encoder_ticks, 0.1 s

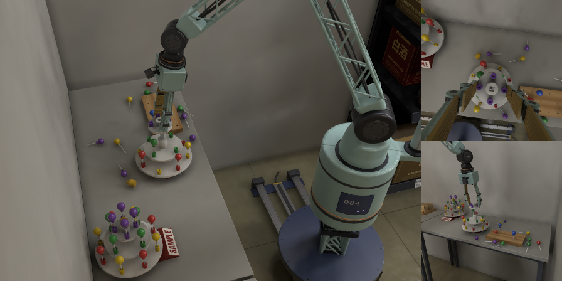R joints 89 25 109 7 36 -27, 64 -748 230, 8 -20 -98, -93 -37 0, 81. Torso joints 50. Base. Camera 1372 -430 1397, -72 -7 -69, -11 99 0
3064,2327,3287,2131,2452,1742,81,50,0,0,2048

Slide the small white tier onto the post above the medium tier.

3067,2333,3294,2142,2449,1723,71,50,0,0,2048
